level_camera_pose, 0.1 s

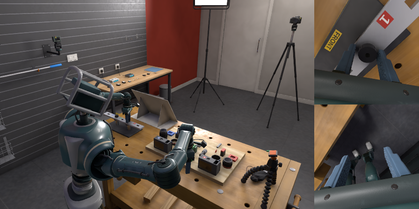R 134 744 915, 0 100 0, 23 0 -97, 64. L -245 865 1654, 0 100 0, -21 0 -98, 41. Base. Camera 969, 0 40 92, 100 1 0
R533686479500600500523500403064 L439716663500600500479500402041 B500500500

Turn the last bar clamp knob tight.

L439716663499600500532500405041
